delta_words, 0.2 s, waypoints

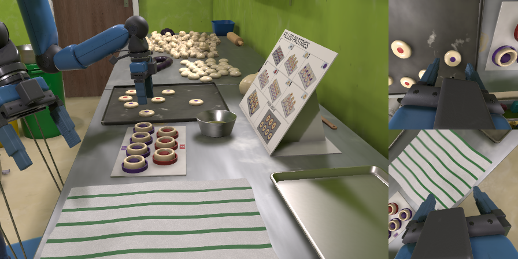R -253 285 635, 48 82 -30, -53 0 -85, 94. L -164 390 1278, 7 100 -1, -18 0 -98, 65. Base. Camera 456, -1 37 93, 100 1 0

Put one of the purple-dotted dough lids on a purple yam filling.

L down 5 tipleft 1 B500500500
